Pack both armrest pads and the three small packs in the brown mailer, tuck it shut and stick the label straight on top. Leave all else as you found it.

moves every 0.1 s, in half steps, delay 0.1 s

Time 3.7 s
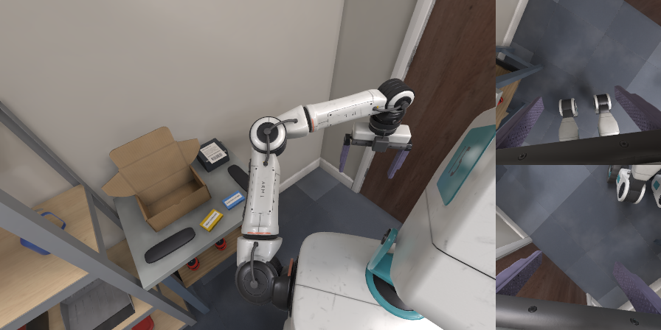C547 R670665334500600500404500528128e674596259 L575650370500600500596500472128e502594357

R499500501 B503500514
B506500522
L499502501 B510500530
R499500501 B512500537
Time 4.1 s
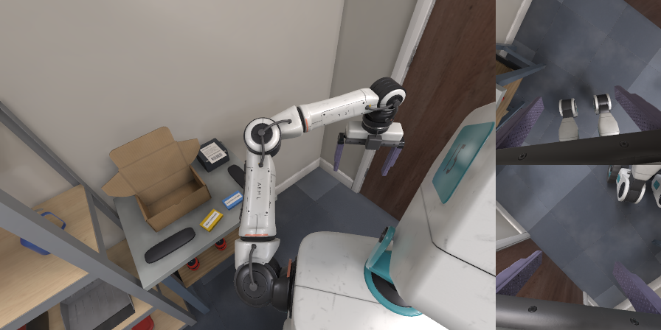C547 R667665342500600500403500523128e674596265 L570649373500600500597500477128e499594357

B514501545
R499500501 B516501552
L499500501 B518501558
L499500501 B520501563
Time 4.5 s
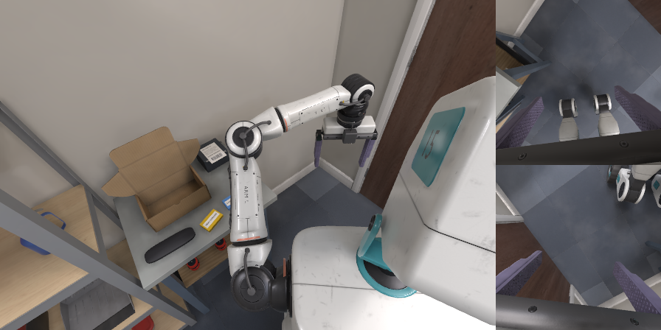C547 R655665365500600500400500508128e674596289 L555650381500600500600500491128e487594355

R499500501 B521501568
B522501573
B523502577
B524502579
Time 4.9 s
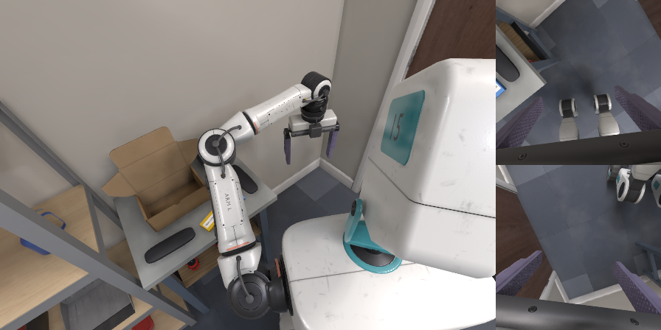C547 R632665396500600500401500487128e667596324 L532650390500600500599500513128e471594351

B525502581
B525502582
B525502581
L499500499 B525502580
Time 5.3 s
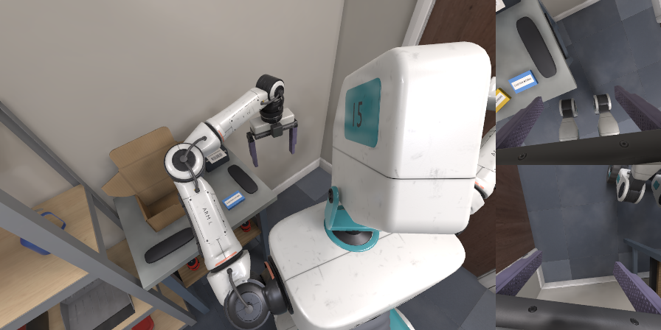C547 R598665424500600500407500463128e650596363 L502650394500600500593500537128e454594340

B524502579
B523501577
B522501574
B521501570
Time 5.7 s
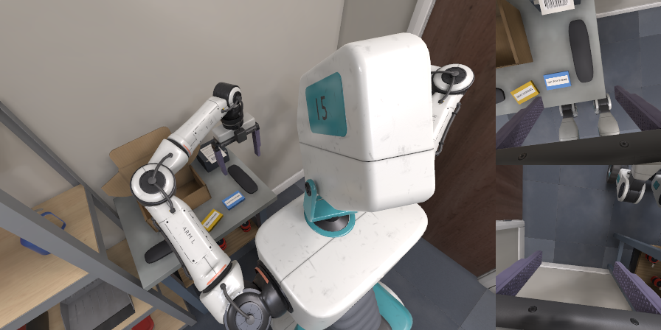C547 R560665442500600500419500442128e625596396 L474650390500600500581500558128e440594326

B520501564
B518501559
B516501553
B514501546
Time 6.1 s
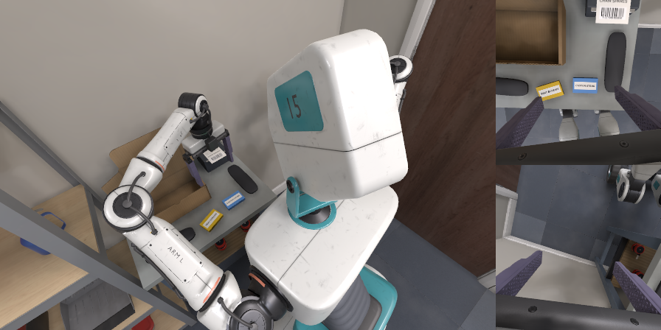C547 R527665450500600500431500427128e599596418 L453650382500600500569500573128e431594313

L501500501 B512501538
R503500500 B510500531
B507500523
B504500515
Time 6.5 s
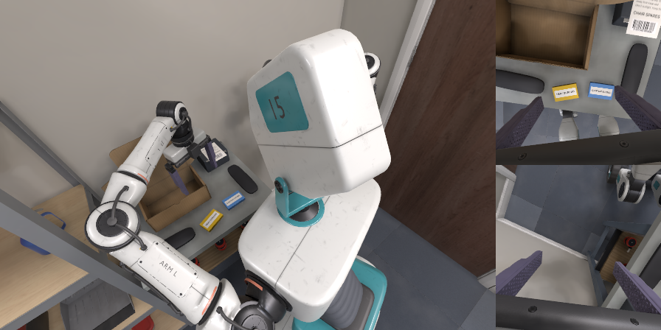C547 R508665452500600500440500420128e581596428 L441650376500600500560500580128e427594304

R503500500 L501498501 B502500507
hold
R501500501 L501500501
hold
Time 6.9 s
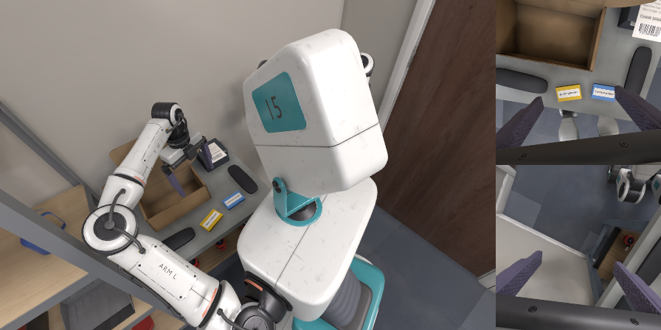C547 R505665452500600500441500419128e577596430 L439649375500600500559500581128e426594302

hold
hold
R513506515511488497500 L487514485500486500493
R528512532524474492495 L471528467500468500479
R534512546534464490500 L461538442500454500500
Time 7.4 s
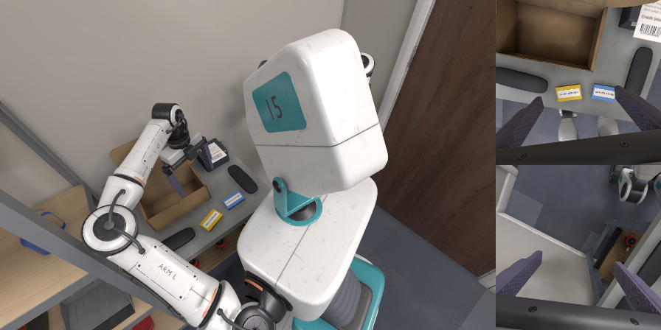C547 R506666453501600503444503417128e578596430 L438651374500600500555500583128e425594301

R532508557541456489492 L459544421500444500467
R522504562544450491500 L459548412500440500500e469506408
R508498559542448496497 L456548412500440500494e476508409
R489492553540448499500 L453548421499440499500e480514416
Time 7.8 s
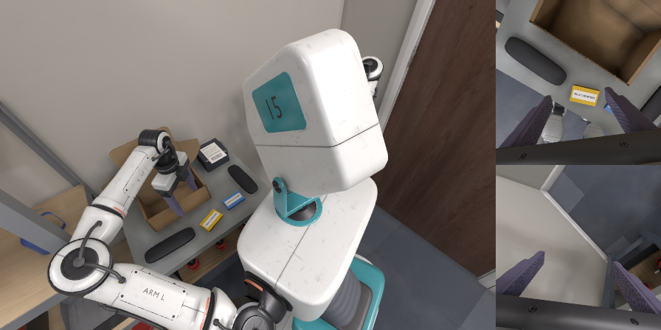C547 R512668465502595532474532409120e585600429 L430660358500600500519500598094e418596284

R475484548540448501500 L448548430499438499500
R460478540540448504500 L439550446500438500500
R450476530538448506495 L435548461499444501500
R444472519536452506500 L445538476497458500500
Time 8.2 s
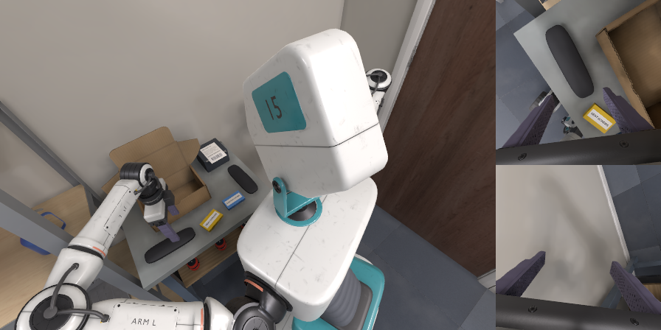C547 R507665475482581556509558419117e594612430 L418671343500600501472499596088e414600267

R442470509531458507500 L459526489500470500500
R438464502533458509500e513548501 L472518495500480500500
R428456493537452510500e515506490 L487508499
R419448482540450513495e516480485
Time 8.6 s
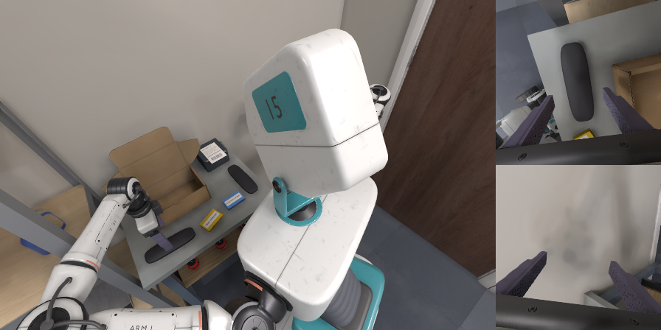C547 R494658478457563564530577444112e598626431 L408678339501600500449500586088e413604264

R417442472542450514500 L500498500
R415438462542452514497
R418436450543452516500
R422432440544452517497
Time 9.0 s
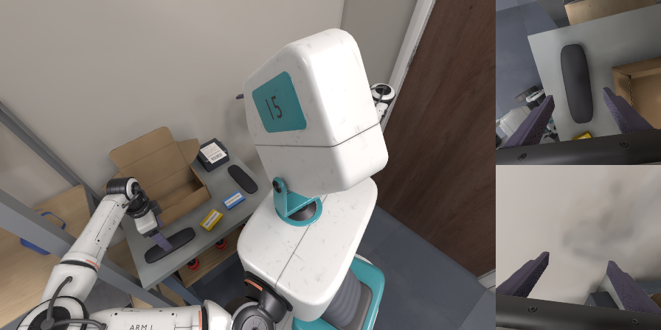C547 R476645472429538559536592484104e599624430 L408678339501600500448500586088e413604265

R427430432546454518500
R431430425546456518500
R438432417547458520500
R446434411549460518495
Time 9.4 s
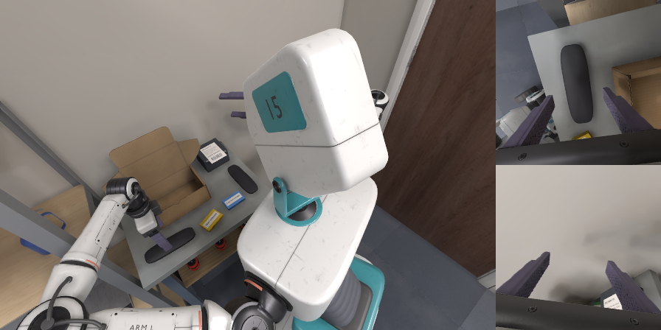C547 R460631457408510538522594527101e597632432 L408678339500600500448500586088e413604265

R453440401550460520500
R460444397550460520497
R467452392550460520500
R475460389552462521500
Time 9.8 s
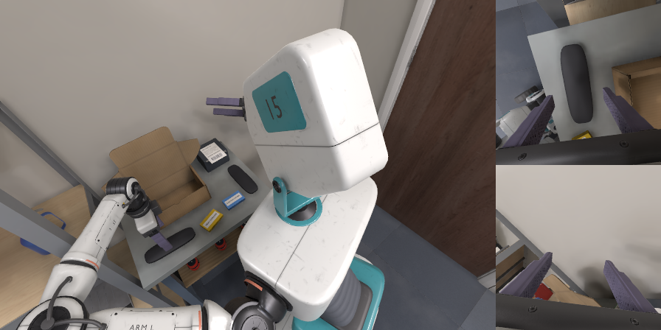C547 R450617436401488508496578563093e589644436 L408678339500600500448500586088e413604265

R483470389550464520500
R491480390550464520495
R495490388550464520500
R500504388552464518500
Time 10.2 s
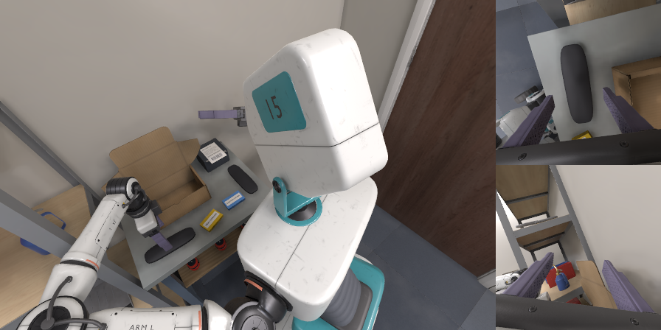C547 R446610411407476474465546582088e581643440 L408678339500600500448500586088e413604265

R506516391553464517500
R509528396553464517500
R514538403553464517500
R517548412554464515500
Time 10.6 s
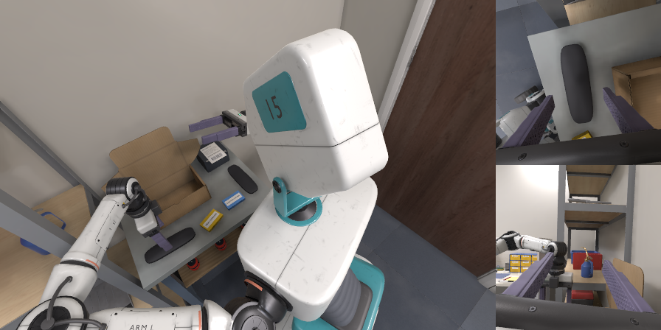C547 R447613387422481441439506579088e572640443 L408678339500600500448500586088e413604265

R519560422556466514500
R522570433554466512500
R524578448554464509500
R524586462555464508500e453474503 Le500500500
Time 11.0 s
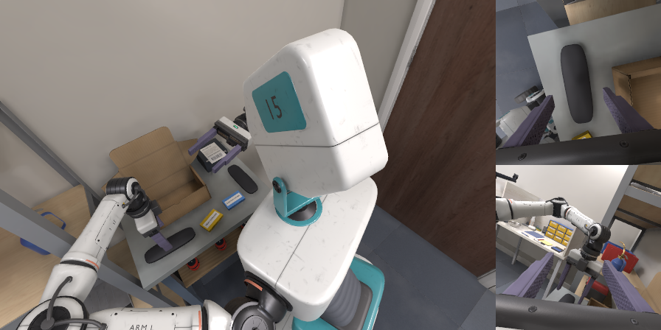C547 R451626370441503419422469555088e562637444 L408678339500600500448500586088e413604265

R525592477557466507500
R525596493557466504500
R525598515558466499500
R524596533558468497500
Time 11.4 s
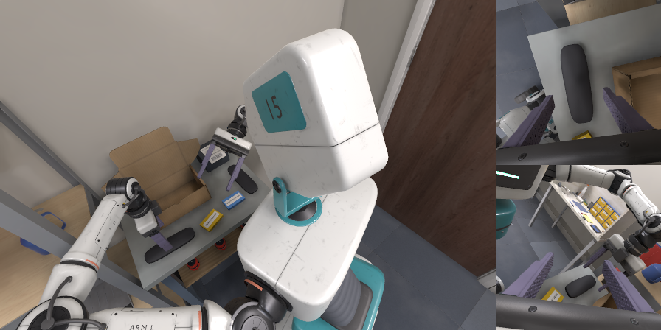C547 R456646364463536414415450515088e552632445 L408678339500600500448500586088e413604265

R524592550559470495500e460464493
R524586569561472491500
R524576588560474488500
R528564605562476484500
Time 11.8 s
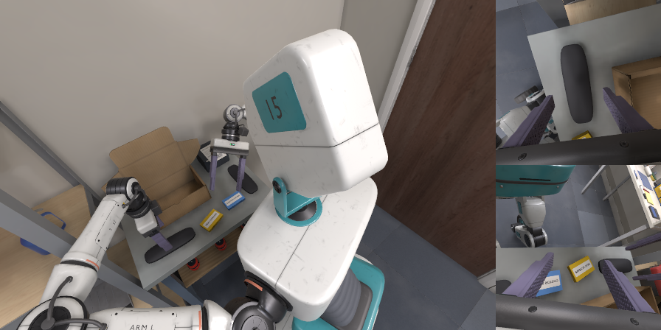C547 R462668378487576436415458468088e542624443 L408678339500600500448500586088e413604265

R528548619562480481500e471458487
R527530621559484481500e474460487
R525514608549488483500e481466488
R518504580535494486500
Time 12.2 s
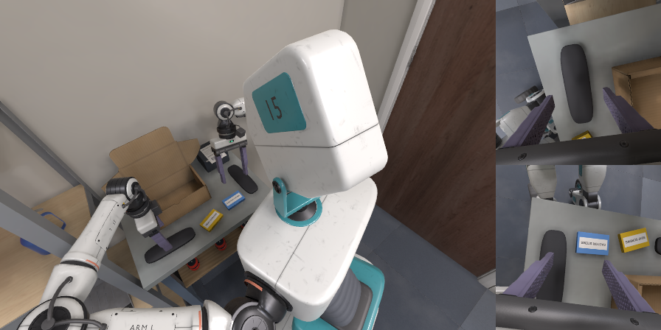C547 R467677400503595470417486446088e537618441 L408678339500600500448500586088e413604265

R510500539518498492500
R502500510
hold
hold
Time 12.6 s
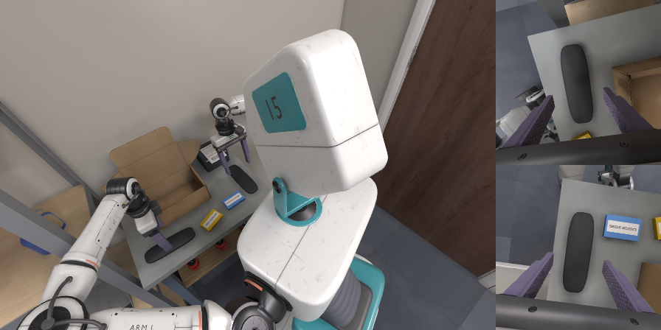C547 R470677411510598486418500442088e535615440 L408678339500600500448500586088e413604265

hold
hold
R500502497
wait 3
L499522499
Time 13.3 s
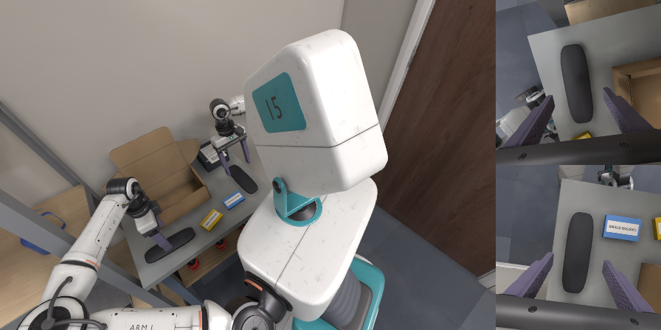C547 R470678411510598486418500442088e535615440 L408678339500600500448500586088e413604265

L497542497
L497556497e493514502
L499556499
L499546499
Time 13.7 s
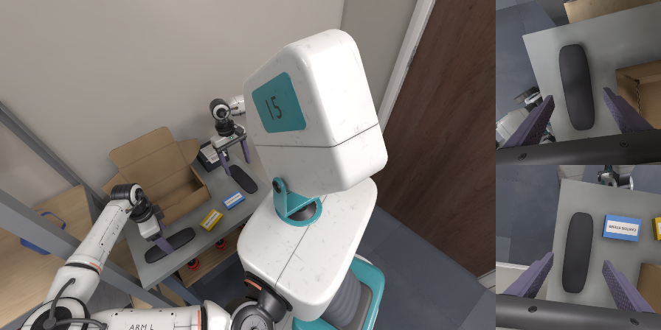C547 R470677411510598486418500442088e535615440 L407685339501600500448500586088e411607265

L499532499
L500516500
hold
L500500500
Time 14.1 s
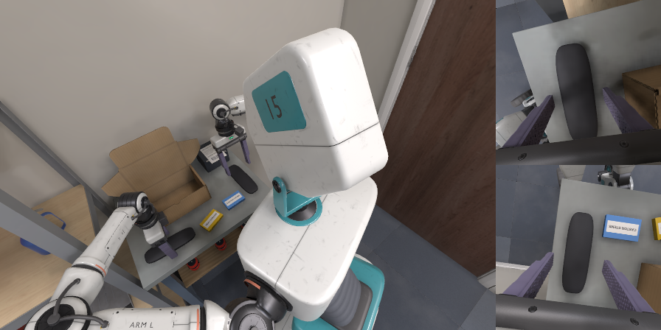C547 R470678411510598486418500442088e535615440 L407693339501600500448501586088e410609266

L500500500500500500463
hold
hold
hold
hold
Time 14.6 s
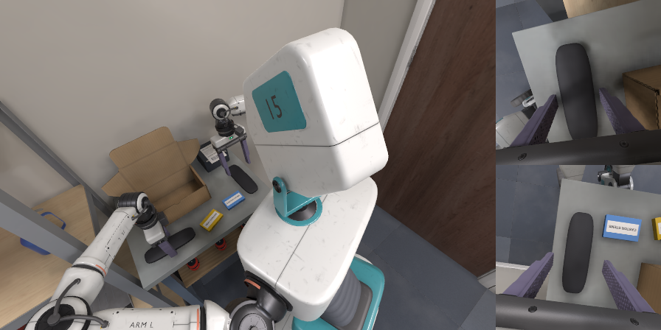C547 R470678411510598486418500442088e535615440 L407693339501600500448500586064e410609266

hold
hold
L500500500501500501492
hold
hold
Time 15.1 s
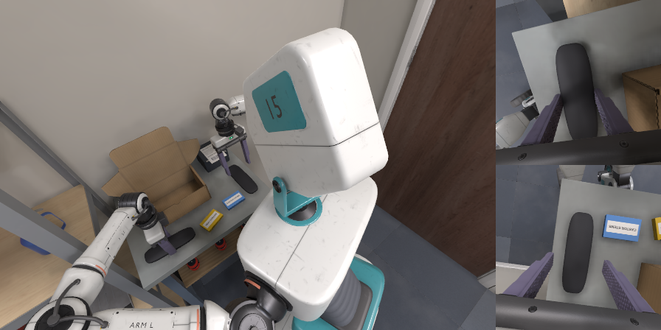C547 R470678411510598486418500442088e535615440 L407693339500600500448500586057e410609265

hold
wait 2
L501474501
L503446506
L511418518500498500500
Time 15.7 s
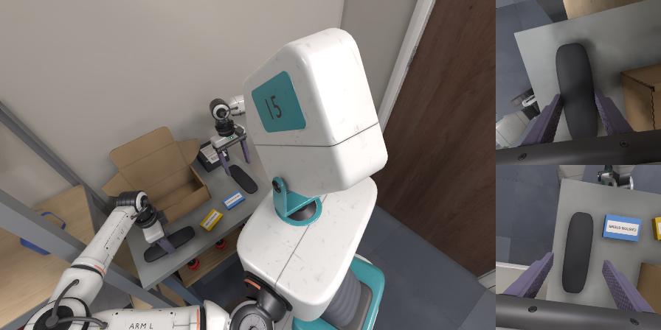C547 R470678411510598486418500442088e535615440 L408689339500600501448499586057e411609265

L518402533499496499500e518456531
L519400553497494500500e523452552
L515410569500494500500e524458569
L503440590500494500500
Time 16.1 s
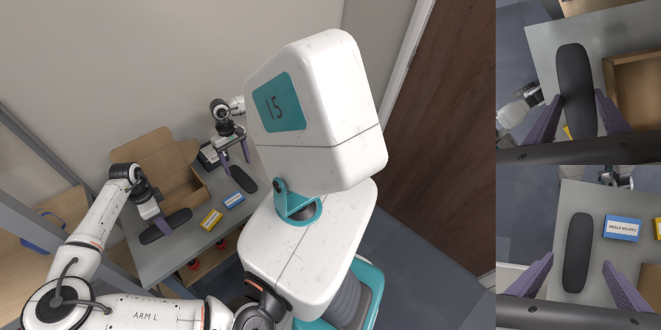C547 R470678411510598486418500442088e535615440 L411669348500600500446501584057e414600271

L488472609501494501500
L479496617
L476506611501498501500
L479508590
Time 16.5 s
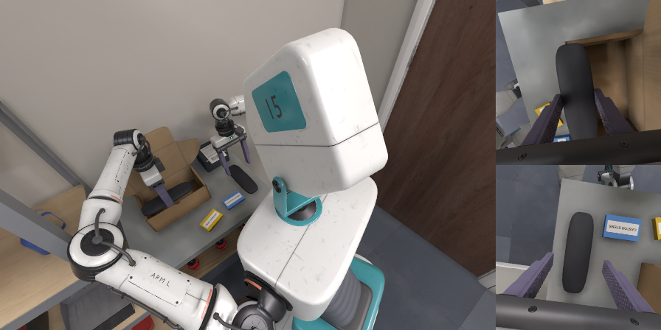C547 R470678411510598486418500442088e535615440 L408663371501600499443501582057e419599294

L484506564
L491502533
L496502510
hold
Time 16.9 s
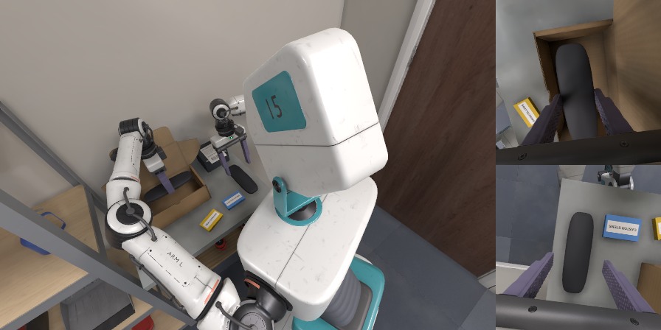C547 R470678411510598486418500442088e535615440 L406664383500600500443501582057e425604311

hold
hold
L499524499
L497552497
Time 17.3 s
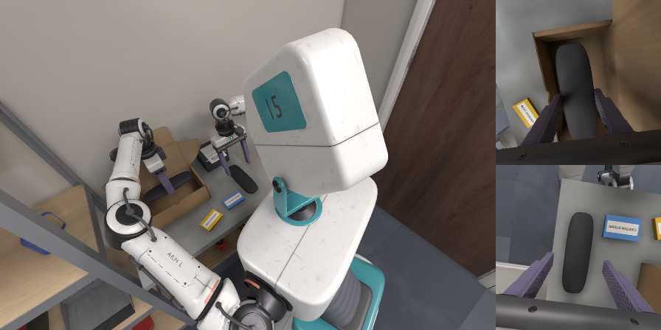C547 R470678411510598486418500442088e535615440 L406665383500600500443500582057e425604311

R500500500 L496574499
L497580500
L500580500e489528498
L501572499e490524499
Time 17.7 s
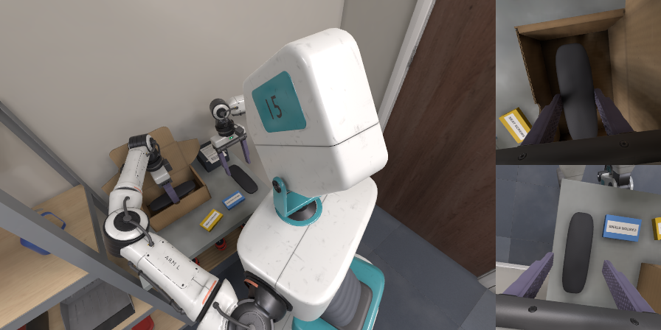C547 R470678411510598486418500442088e535615440 L405681383500600500442500582057e422610310

L501554499e492520500
L500536500500500500513
L500518500
hold
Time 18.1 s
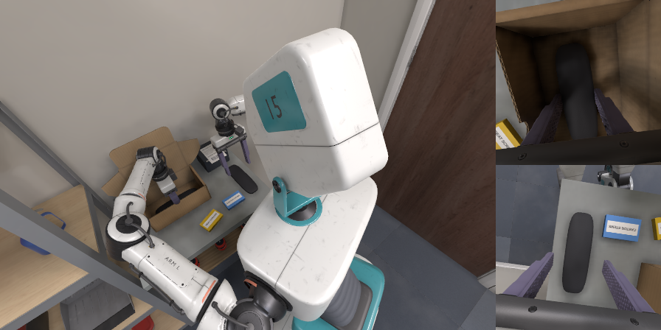C547 R470677411510598486418500442088e535615440 L405692382500600500442500582057e420614310

hold
hold
hold
L500470500
L500438500
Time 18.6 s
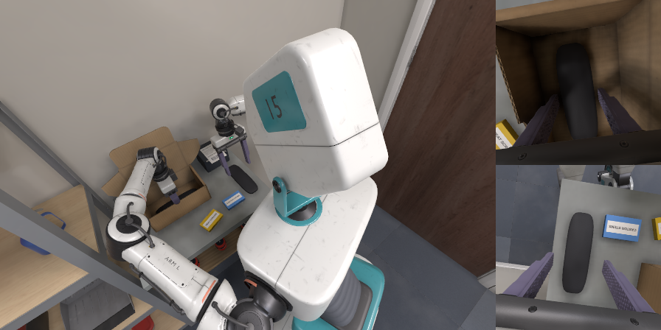C547 R470678411510598486418500442088e535615440 L406692383500600500443500582070e420615310

L499408501
R500504500 L499392499501500501491
R503520497 L485390486506500503500
R504540496500498500500 L466402471509500505476
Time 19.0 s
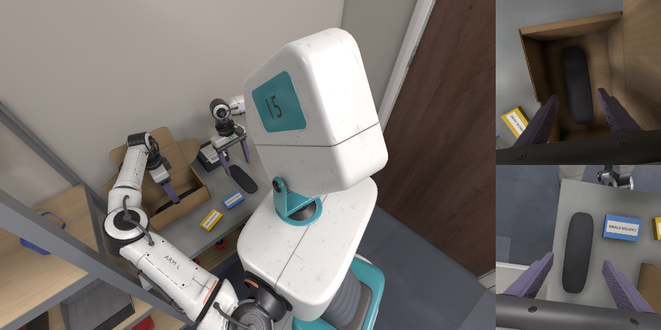C547 R470678411510598486418500442088e535615440 L405674383500600500443499582070e423607309

R505552494 L441414458513500509500
R505556494 L425422452517500514472e485462426
R505544494 L418424450516500512500e491470434
R504532496500500500463 L416422455515500511500
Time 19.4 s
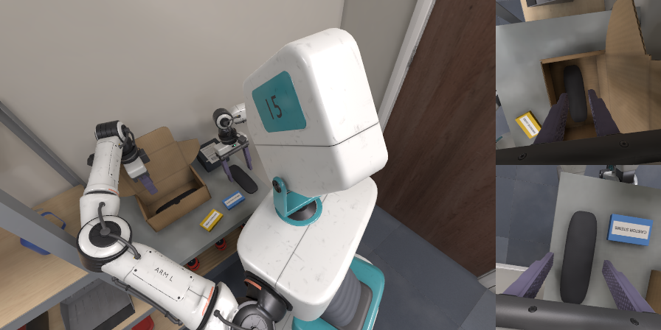C547 R471688409510598486419500441088e536620441 L394654374493599510443487581034e421598296

R501516499 L418420456512500508500
L424424459510500507500
L439438465509500505500
R500500500 L457454476506500505500
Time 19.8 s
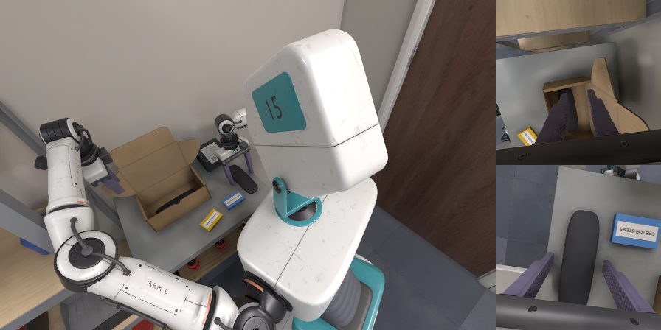C547 R471692409510598486419500441088e536622441 L376637364487597520444476579034e420595289

L478476488
hold
hold
R500500500500500500492
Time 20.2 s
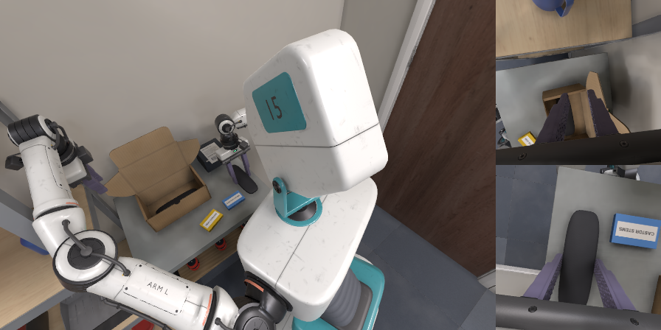C547 R471692409510598486419500441057e536622441 L370630361484596523445472579034e421594289

hold
hold
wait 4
R500478500500502500500
R500452492500508500500
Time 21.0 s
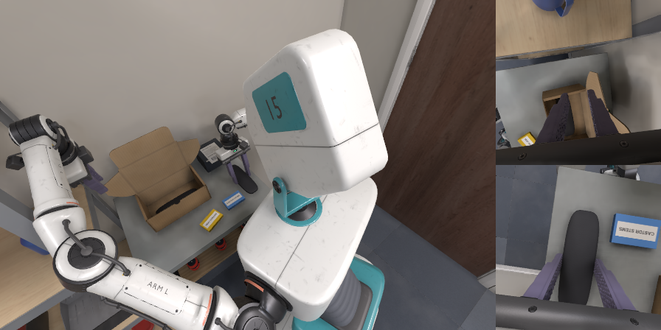C547 R471692409510598486419500441057e536622441 L370630361484596523445472579034e421594289

R499436466500522500500e501464493
R496430439499538501500
R482426428499550501500 L499500499
R465430429499556501500
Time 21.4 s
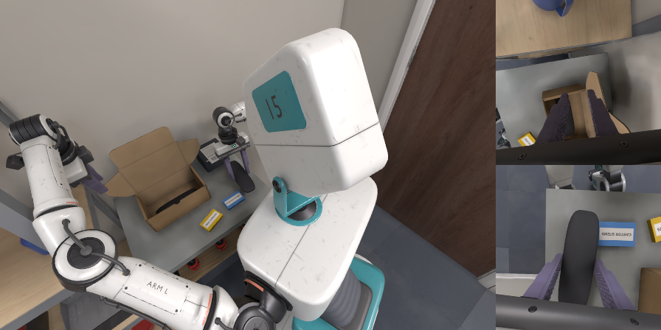C547 R471680402507599484410499456057e536615440 L370630361484596523445472579034e421594288

R444438434497556500500
R427446443497556500500e445456462
R414458455499558501500e440458455
R403466464500558503500e438468453
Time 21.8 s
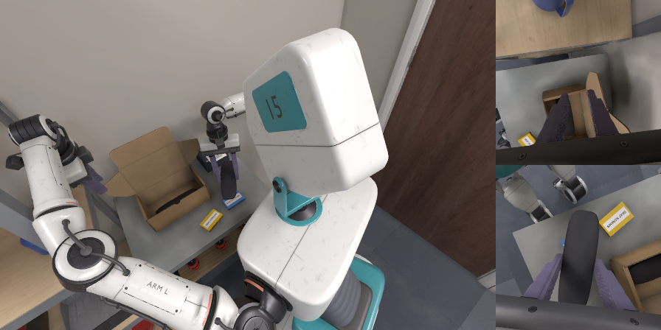C547 R460666387500598482400499496057e527606433 L370630361484596523445472579034e421594289

R392476473500556503500e432478447
R386484481500556503500e429484442
R382492491499556504500e429492439
R381500498499556504500
